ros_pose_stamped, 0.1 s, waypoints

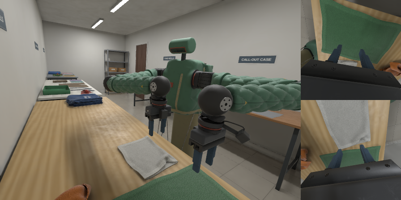R 700 279 974, 0 0 -100, -97 24 0, 54. L 761 520 972, 0 -1 -100, 97 -24 0, 54. Base. Camera 1166 644 1264, -72 -65 -24, -68 74 6
right_pose: {position: {x: 0.6999, y: 0.2789, z: 0.9741}, orientation: {x: 0.616, y: -0.788, z: 0.000, w: 0.001}}
right_gripper: {position: 0.0544}
left_pose: {position: {x: 0.7613, y: 0.5201, z: 0.9724}, orientation: {x: 0.789, y: 0.615, z: -0.005, w: 0.002}}
left_gripper: {position: 0.0544}
base: {forward: 0.0000, left: 0.0000, turn_left: 0.000}

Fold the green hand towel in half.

right_pose: {position: {x: 0.7262, y: 0.3169, z: 0.9731}, orientation: {x: 0.616, y: -0.788, z: 0.002, w: -0.002}}
left_pose: {position: {x: 0.7875, y: 0.5581, z: 0.9710}, orientation: {x: 0.788, y: 0.616, z: 0.001, w: 0.003}}
base: {forward: 0.0004, left: 0.0005, turn_left: 0.000}
